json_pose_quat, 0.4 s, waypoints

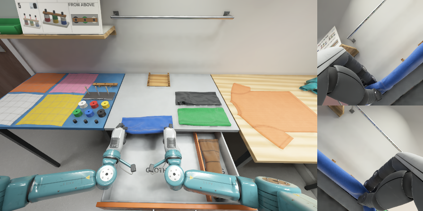R 520 -42 781, 79 -1 -62, 62 -1 79, 0, tips 16 37 126, 21 51 126, 3 50 126. L 522 165 780, 79 -1 -61, -61 1 -79, 0, tips 14 -36 125, 19 -52 126, 4 -51 126. Base. Head 0 45. Camera 179 0 1292, 71 0 -71, 0 -100 0
{"right": {"position": [0.520, -0.042, 0.781], "rotation": [0.311, 0.638, 0.633, 0.309], "gripper": 0.000, "thumb": [0.016, 0.037, 0.126], "index": [0.021, 0.051, 0.126], "middle": [0.003, 0.050, 0.126]}, "left": {"position": [0.522, 0.165, 0.780], "rotation": [0.310, -0.632, 0.638, -0.314], "gripper": 0.000, "thumb": [0.014, -0.036, 0.125], "index": [0.019, -0.052, 0.126], "middle": [0.004, -0.051, 0.126]}, "base": [0.000, 0.000, 0.000], "head": [0.001, 0.785]}

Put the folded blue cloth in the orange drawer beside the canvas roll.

{"right": {"position": [0.467, -0.054, 0.856], "rotation": [0.152, 0.694, 0.688, 0.151], "thumb": [0.017, 0.058, 0.117], "index": [0.020, 0.038, 0.120], "middle": [0.004, 0.042, 0.122]}, "left": {"position": [0.468, 0.153, 0.856], "rotation": [0.150, -0.687, 0.695, -0.152], "thumb": [0.017, -0.055, 0.118], "index": [0.019, -0.038, 0.120], "middle": [0.005, -0.045, 0.122]}, "head": [0.003, 0.784]}
